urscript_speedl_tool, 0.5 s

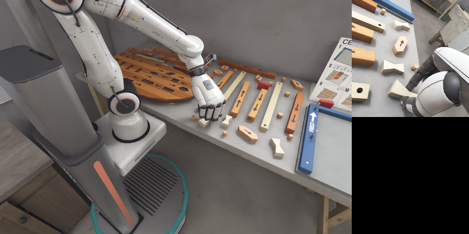R 142 520 548, 0 100 0, 53 0 -85, 2, tips 21 50 177, 22 84 178, 9 62 103, -14 57 91, -30 56 82. Base. Camera 1409, -1 69 73, 100 1 0

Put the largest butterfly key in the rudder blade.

speedl(in_tool([0.002, -0.024, -0.088, 0.00, 0.00, -0.02]), a=5)
rq_move(254)
set_thumb([0.002, 0.006, 0.000])
set_index([0.001, -0.003, -0.001])
set_middle([0.000, 0.003, -0.012])
set_ring([0.000, 0.002, -0.013])
set_little([-0.001, 0.004, -0.011])
set_base([0.000, 0.000, 0.000])
